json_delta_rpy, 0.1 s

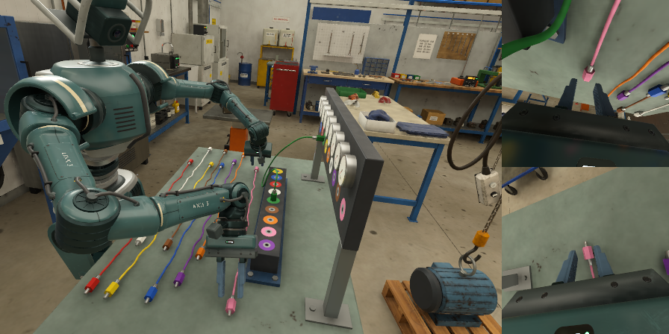R 495 -313 46, 14 -56 -82, -99 -4 -14, 32. L 450 387 46, -3 51 -86, -100 -8 -1, 32. Base. Camera 578 -759 562, -12 90 -42, 98 17 7

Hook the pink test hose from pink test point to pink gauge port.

{"right": {"position": {"x": 0.3, "y": -0.4, "z": -3.6}, "rotation": {"roll": -0.2, "pitch": -0.1, "yaw": 0.5}}, "left": {"position": {"x": -0.7, "y": -0.6, "z": -4.0}}}
